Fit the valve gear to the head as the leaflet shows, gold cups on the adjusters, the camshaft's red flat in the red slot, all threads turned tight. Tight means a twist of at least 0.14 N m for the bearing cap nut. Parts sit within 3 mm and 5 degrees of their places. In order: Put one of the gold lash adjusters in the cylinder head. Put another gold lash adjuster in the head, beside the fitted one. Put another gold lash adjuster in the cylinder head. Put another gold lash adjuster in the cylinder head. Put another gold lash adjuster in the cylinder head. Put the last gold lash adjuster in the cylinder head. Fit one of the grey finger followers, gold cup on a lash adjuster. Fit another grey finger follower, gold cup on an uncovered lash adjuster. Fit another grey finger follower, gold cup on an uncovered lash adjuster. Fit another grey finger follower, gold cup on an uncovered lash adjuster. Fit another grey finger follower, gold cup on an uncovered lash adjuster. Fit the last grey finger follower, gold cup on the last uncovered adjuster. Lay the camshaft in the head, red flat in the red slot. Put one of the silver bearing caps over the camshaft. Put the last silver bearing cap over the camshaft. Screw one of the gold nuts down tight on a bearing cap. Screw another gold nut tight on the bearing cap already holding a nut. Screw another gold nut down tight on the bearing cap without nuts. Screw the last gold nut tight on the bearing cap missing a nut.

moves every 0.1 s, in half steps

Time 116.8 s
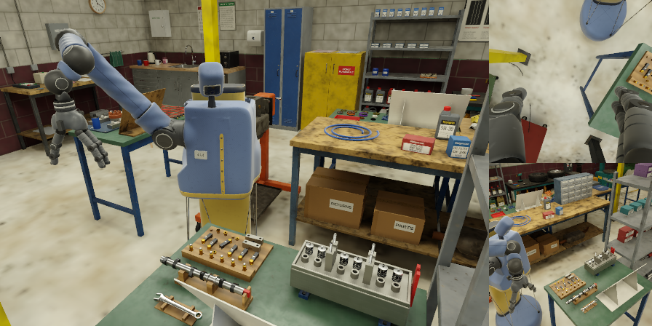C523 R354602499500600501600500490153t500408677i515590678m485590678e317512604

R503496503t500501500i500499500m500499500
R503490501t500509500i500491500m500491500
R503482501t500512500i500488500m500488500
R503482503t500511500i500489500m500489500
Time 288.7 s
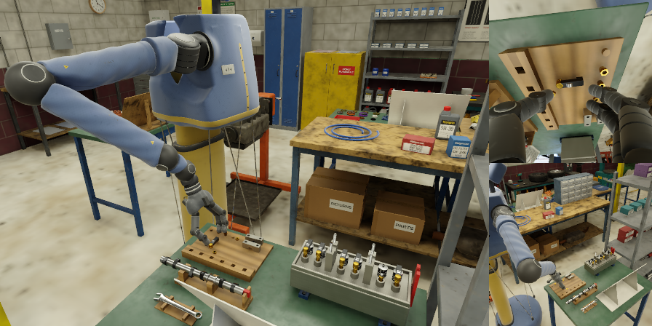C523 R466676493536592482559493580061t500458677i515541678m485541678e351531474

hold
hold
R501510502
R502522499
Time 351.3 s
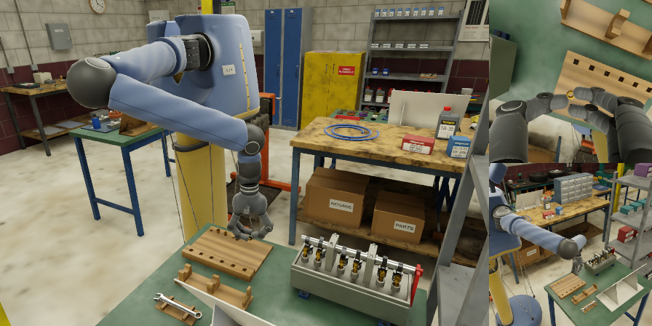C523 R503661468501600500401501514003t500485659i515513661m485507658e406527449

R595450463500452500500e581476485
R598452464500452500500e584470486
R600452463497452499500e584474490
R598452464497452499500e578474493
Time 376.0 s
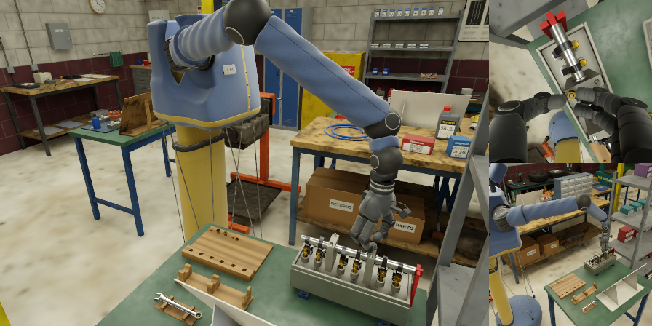C523 R588645436500600501421501438010t500483659i515516660m485515660e500493465

R495496498499406498500t500505500i500495500e515494509
R496496500500432500500t500504500i500495500m500495500
R498496501500470500500t500504500i500500499m500495500e504512500
Rt500499499m500495500
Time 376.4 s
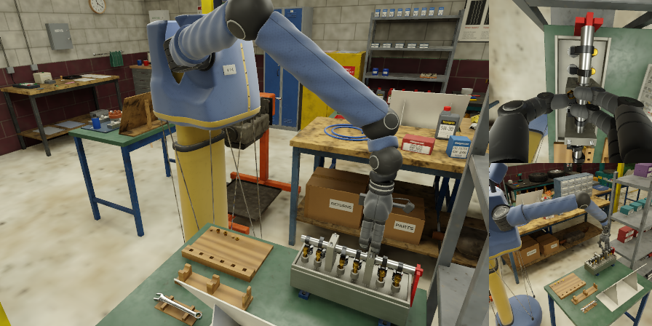C523 R587644435500600501452501413003t500486660i515514661m485509660e501491466

Rt500501498i500496498m500500499
Rt500504496i500493497m500499498
Rt500508496i500491497m500497497
R500496504500510500500
R501496506500548500500
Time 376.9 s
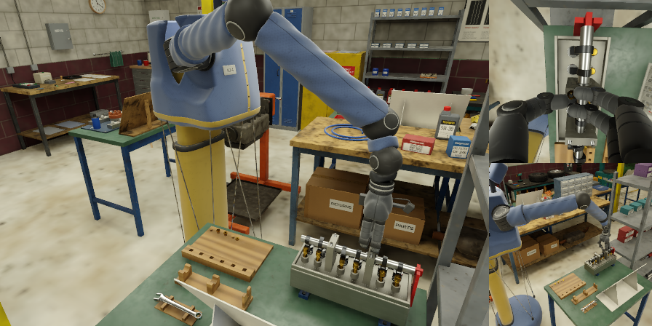C523 R587644435500600501449501414001t500486659i515514661m485506658e501491466

R503498507500586500500
R503498507500604500500t500508495i500489495m500498500
R505498506500606500500t500508495
R505498506500606500500t500509494
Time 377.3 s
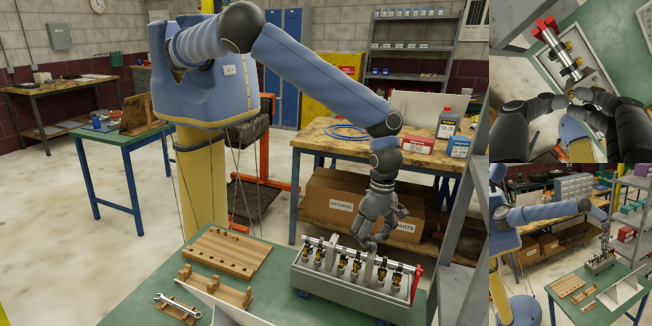C523 R588644436501600500405501469000t500487659i515514661m485504657e496499461

R504498505500606500500e498548490
R504500505500606500500
R506500504500608500500
R503498503500608500500
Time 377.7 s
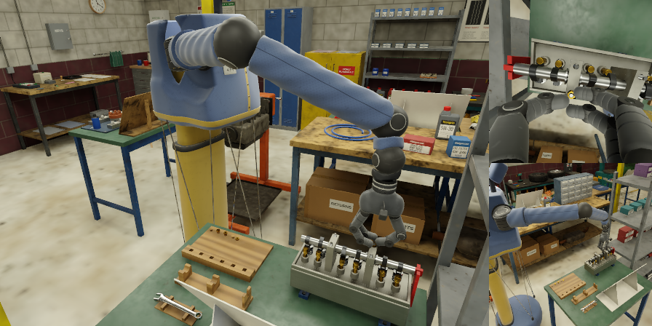C523 R590644435500600500412500547000t500487659i515514662m485504657e493508459

R503498503500606500500e504542498
R503500501500604500500
R503500501500606500500
R502500499500606500500
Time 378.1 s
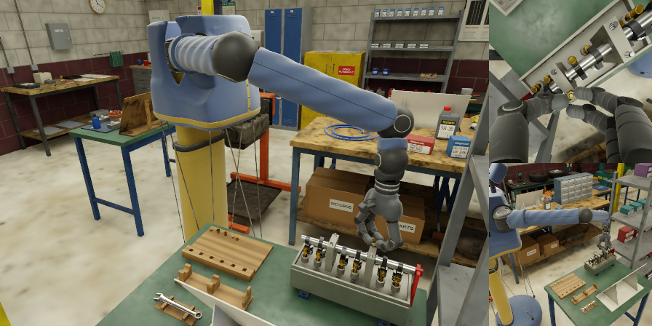C523 R590644434499600499472501596000t500487659i515514662m485504657e492516458

R500500500500606500500e504542498
R498498501500604500500
R498500501500602500500
R496500502499602498500e499534498
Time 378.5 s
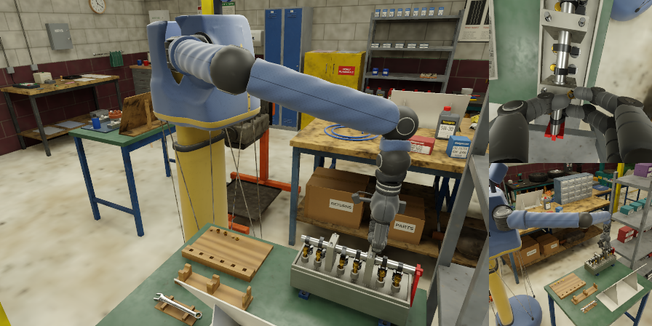C523 R590644433499600500548501588000t500486659i515514662m485504657e491523457

R496500502499602498500
R495500503500600500500
R495500504500600500500
R494500505500600500500
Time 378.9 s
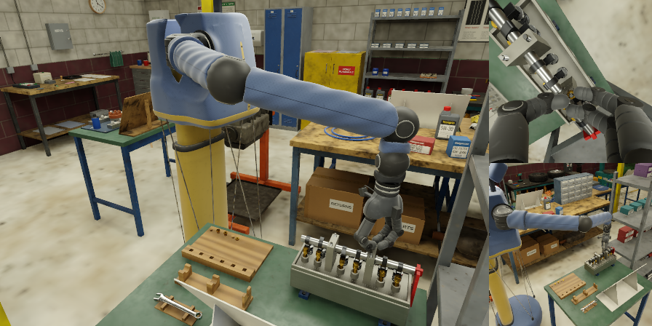C523 R589644432499600500595501530000t500487659i515514662m485504657e488529456

R494500505500600500500e494530501
R494500507500598500500t500509495i500488494e498524501
R494500507500596500500e496526502
R495500509500596500500e501526502
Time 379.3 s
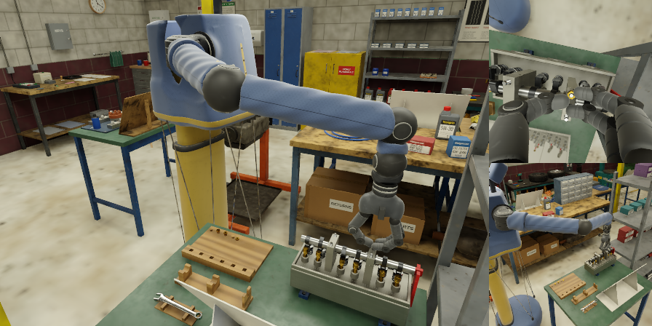C523 R588644432500600501590501457000t500487659i515514662m485504657e485534455

R495500509500596500500t500506497i500492496
R495500509500596500500t500501499i500498499
R496500511500592500500t500499500i500501500m500501500
R497500508500560500500t500497500i500503500m500503500
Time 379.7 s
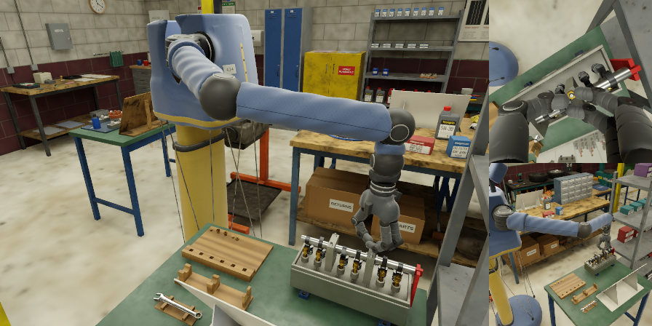C523 R587644434500600501540501408000t500487659i515515662m485504657e483539455

R498500505500522500500t500495500i500504500m500504500
R500498504t500494500i500505500m500508501
Rt500497500i500502499m500509502
Ri500501499m500508502
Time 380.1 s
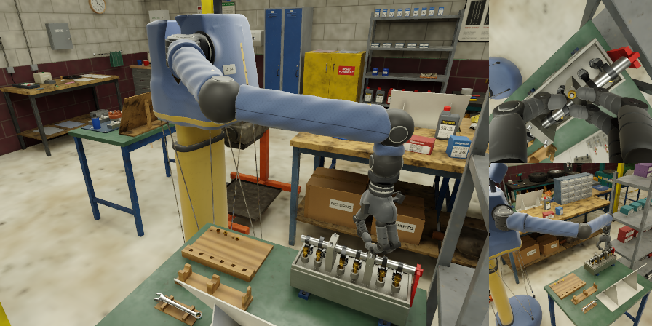C523 R587645434500600501531501405011t500481659i515519662m485511658e483540455

R502496504500484500500i500498499m500506502e514484502
R503494501500448500500t500500499
R504492498500418500500
R504494498500406500500e516478506
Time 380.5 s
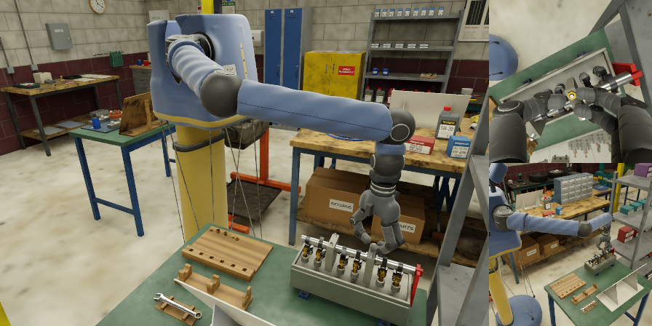C523 R587645433500600501561501421013t500481659i515517661m485516660e484536455

R504494498500404500500
R504494500500402500500
R504498500500402500500e523480507
R505496502499404498500
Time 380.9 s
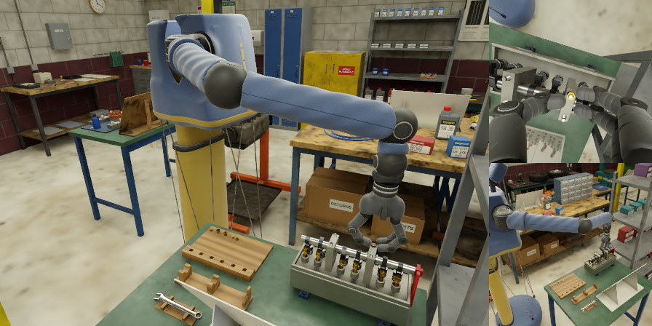C523 R588644433499600501598501483013t500481658i515517661m485516660e487530455

R506496504497402499500
R506494504498400501500
R507496506500400500500e526476508
R505496506500400500500
